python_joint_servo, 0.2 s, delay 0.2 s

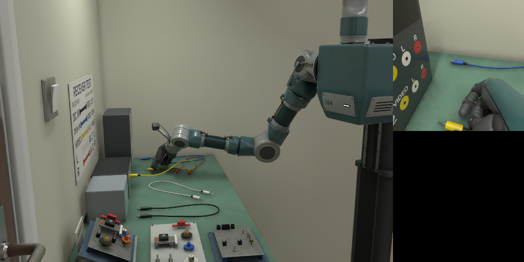R joints 12 25 20 80 -19 -68 103, 517 -586 17, 55 -19 -81, -33 -95 0, 11, tips 18 29 106, 18 65 107, 6 44 74, -10 40 66, -21 39 60. Torso joints 727. Base. Camera 874 922 495, -34 -92 -21, -94 35 -1
arm.servo_j([0.203, 0.436, 0.350, 1.398, -0.338, -1.180, 1.799])
arm.gripper.move(0.011)
arm.move_thumb(0.018, 0.029, 0.106)
arm.move_index(0.018, 0.065, 0.107)
arm.move_middle(0.006, 0.044, 0.074)
arm.move_ring(-0.010, 0.040, 0.066)
arm.move_little(-0.021, 0.039, 0.060)
torso.move(0.727)
base.move(0.000, 0.000, 0.000)

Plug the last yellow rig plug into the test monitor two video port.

arm.servo_j([0.227, 0.431, 0.338, 1.314, -0.360, -1.116, 1.824])
arm.move_little(-0.021, 0.039, 0.059)
